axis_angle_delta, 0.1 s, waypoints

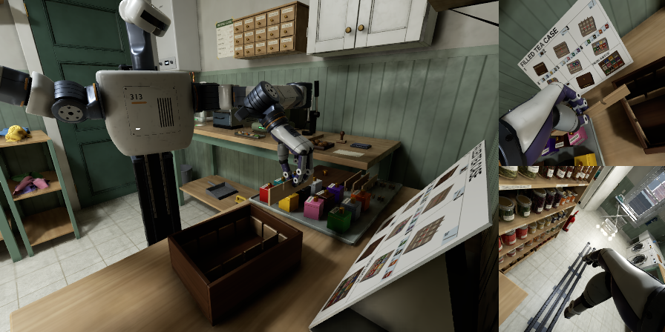R 444 -392 354, 0 0 -100, 42 -91 0, 96, tips 15 -12 123, 21 106 124, 4 106 125, -13 107 122, -28 104 102. L 562 239 154, 4 2 -100, -94 -33 -4, 1, tips 15 -39 124, 24 -54 125, 6 -55 125, -10 -41 57, -22 -41 52. Base. Camera 970 -127 376, -82 48 -32, 51 86 -1

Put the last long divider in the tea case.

right position: 0.0 0.1 0.0; rotation: 0.70 -0.68 0.22 0.1
left position: 0.5 -8.6 0.0; rotation: -0.05 0.26 0.97 0.2; gripper: 0.0; thumb: 0.1 -0.7 -0.2; index: -0.2 0.3 -0.1; middle: 0.0 0.2 -0.1; ring: 0.0 0.0 0.1; little: 0.0 0.0 0.1
base: 0.0 0.0 0.0
